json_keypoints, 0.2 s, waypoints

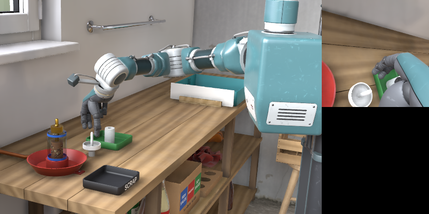R 526 -233 87, 1 -1 -100, 49 -87 1, 66, tips 15 6 124, 23 87 125, 6 87 125, -10 40 66, -22 39 60. Base. Camera 306 1106 502, 1 -97 -25, -100 -2 4
{"arm": {"points": [525.0, -231.6, 207.1, 505.1, -195.0, 86.7, 547.2, -270.1, 87.6], "thumb": [14.6, 6.2, 124.3], "index": [23.5, 87.4, 125.4], "middle": [6.1, 87.2, 125.2], "ring": [-9.8, 40.2, 65.7], "little": [-21.6, 39.2, 59.6]}, "base": [0.0, 0.0, 0.000]}

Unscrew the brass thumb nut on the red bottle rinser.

{"arm": {"points": [528.8, -225.6, 256.8, 514.4, -186.4, 136.4, 545.0, -266.7, 137.2], "thumb": [14.6, 6.6, 124.3], "index": [23.5, 87.0, 125.4], "middle": [6.0, 86.7, 125.2], "ring": [-9.8, 40.2, 66.0], "little": [-21.4, 39.2, 59.8]}, "base": [-0.2, 0.0, 0.000]}
